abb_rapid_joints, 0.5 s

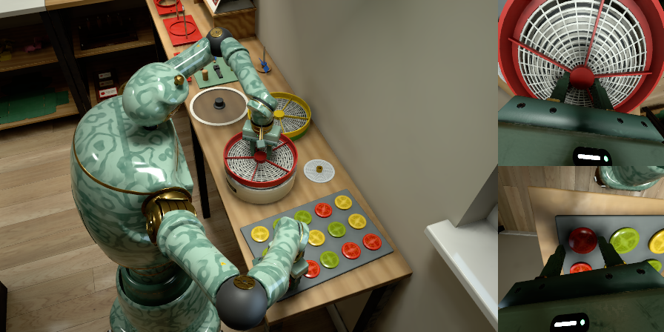R joints -13 114 6 135 112 -71 53, 350 -346 42, 1 0 -100, -30 95 0, 62. L joints 119 20 -102 111 -105 96 -67, 420 43 116, 0 1 -100, -81 58 0, 40. Torso joints 263. Base. Camera 77 -827 1107, 22 63 -75, 94 -33 0
T_ROB_R: MoveAbsJ [-13.2,114.2,6.4,135.3,112.2,-71.2,53.2], vmax, fine, tool0;
T_ROB_R: g_MoveTo 62.3;
T_ROB_L: MoveAbsJ [119.1,20.5,-101.7,110.7,-104.5,95.5,-67.4], vmax, fine, tool0;
T_ROB_L: g_MoveTo 40.3;
Set_torso [262.7];
Set_base [0.0,0.0,0.0];

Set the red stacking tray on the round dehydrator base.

T_ROB_R: MoveAbsJ [-16.3,114.6,7.7,135.4,110.0,-69.6,54.2], vmax, fine, tool0;
T_ROB_L: MoveAbsJ [118.0,20.0,-102.3,110.3,-105.3,94.6,-67.3], vmax, fine, tool0;
T_ROB_L: g_MoveTo 25.7;
Set_base [0.2,0.0,0.0];
